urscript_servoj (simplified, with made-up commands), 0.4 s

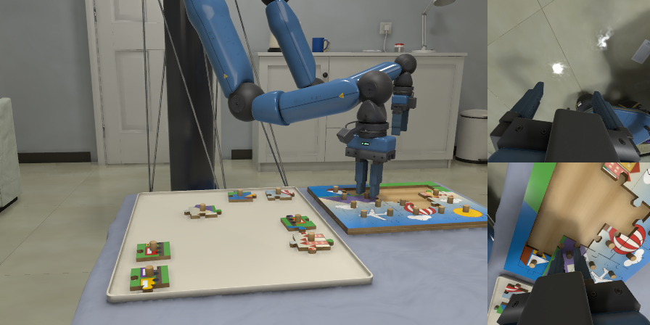R joints 0 20 85 0 -105 -80, 553 -216 34, 0 0 -100, 98 -18 0, 22. L joints 28 17 96 0 -113 -28, 473 428 72, 0 0 -100, 0 -100 0, 94. Torso joints 327. Base. Camera 811 -1152 322, -51 82 -24, 85 53 0
right: servoj([0.0008, 0.3405, 1.4919, 0.0012, -1.8285, -1.3923])
right: rq_move(196)
left: servoj([0.4945, 0.2932, 1.6842, -0.0001, -1.9775, -0.4950])
left: rq_move(0)
set_torso([0.327])
set_base([0.000, 0.000, 0.0000])

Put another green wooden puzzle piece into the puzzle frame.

right: servoj([0.0406, 0.2563, 1.6751, -0.0021, -1.9262, -0.7868])
right: rq_move(87)
left: servoj([0.4945, 0.2929, 1.6850, -0.0001, -1.9778, -0.4950])
